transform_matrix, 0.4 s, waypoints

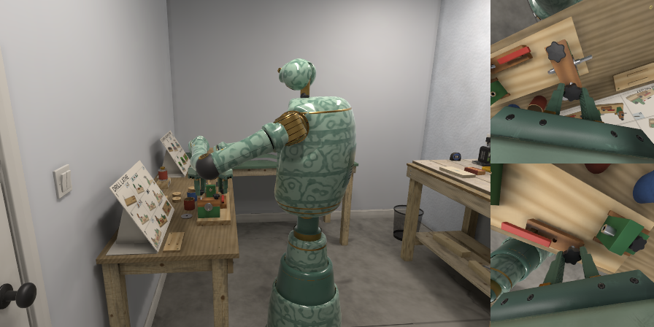R 453 -57 84, 0 0 -100, 89 -45 0, 30. L 461 155 146, 0 0 -100, 14 99 0, 30. Base. Camera -234 1346 619, 36 -90 -24, -93 -37 -1
right matrix: 0.451 0.893 0.003 0.453 0.893 -0.451 -0.003 -0.057 -0.001 0.003 -1.000 0.084; gripper: 0.030
left matrix: -0.990 0.144 0.003 0.461 0.144 0.989 0.005 0.155 -0.002 0.005 -1.000 0.146; gripper: 0.030
base: 0.000 0.000 0.000

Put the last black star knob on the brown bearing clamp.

right matrix: 0.451 0.893 0.002 0.453 0.893 -0.451 -0.002 -0.057 -0.001 0.003 -1.000 0.084; gripper: 0.020
left matrix: -0.761 -0.649 -0.004 0.462 -0.649 0.761 0.005 0.155 -0.001 0.007 -1.000 0.146; gripper: 0.020
